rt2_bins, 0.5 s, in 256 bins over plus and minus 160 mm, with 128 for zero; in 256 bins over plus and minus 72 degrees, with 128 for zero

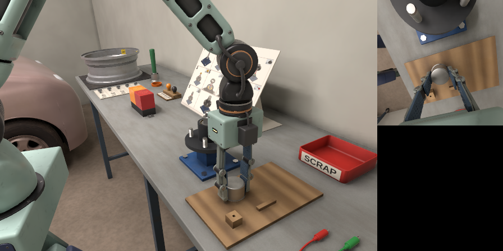R 475 26 37, 0 0 -100, 96 27 0, 47. Camera 301 -425 415, 16 89 -42, 98 -20 -6

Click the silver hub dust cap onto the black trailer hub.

0 128 129 190 128 128 128 185
